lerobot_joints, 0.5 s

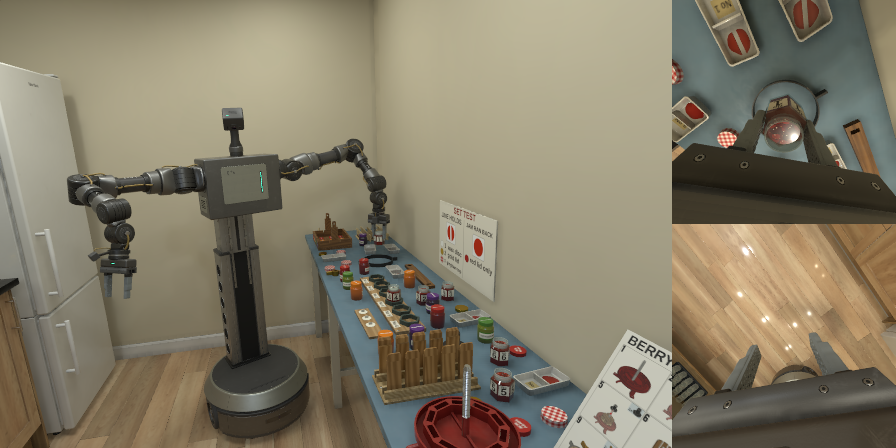R joints 107 80 -122 108 -71 -16 -15, 416 -587 193, 17 -19 -97, -75 -66 0, 68. L joints -5 104 -44 100 -41 7 30, 255 674 137, 0 0 -100, 93 38 0, 51. Torso joints 816. Base. Camera 1891 -614 692, -83 51 -22, 54 84 -5
{"right_j1.pos": 107.4, "right_j2.pos": 79.8, "right_j3.pos": -122.2, "right_j4.pos": 107.9, "right_j5.pos": -70.7, "right_j6.pos": -16.0, "right_j7.pos": -15.0, "right_grip.pos": 62, "left_j1.pos": -4.6, "left_j2.pos": 104.5, "left_j3.pos": -43.5, "left_j4.pos": 99.6, "left_j5.pos": -40.8, "left_j6.pos": 7.2, "left_j7.pos": 29.9, "left_grip.pos": 47, "t1.pos": 816.5, "forward.pos": 0.0, "left.pos": 0.0, "turn_left.pos": 0.0}

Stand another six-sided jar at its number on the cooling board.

{"right_j1.pos": 110.0, "right_j2.pos": 79.4, "right_j3.pos": -125.7, "right_j4.pos": 107.7, "right_j5.pos": -69.7, "right_j6.pos": -15.6, "right_j7.pos": -15.1, "right_grip.pos": 62, "left_j1.pos": 4.7, "left_j2.pos": 82.3, "left_j3.pos": -15.5, "left_j4.pos": 99.1, "left_j5.pos": -80.8, "left_j6.pos": -9.4, "left_j7.pos": 19.0, "left_grip.pos": 37, "t1.pos": 816.9, "forward.pos": 0.0, "left.pos": 0.0, "turn_left.pos": 0.0}
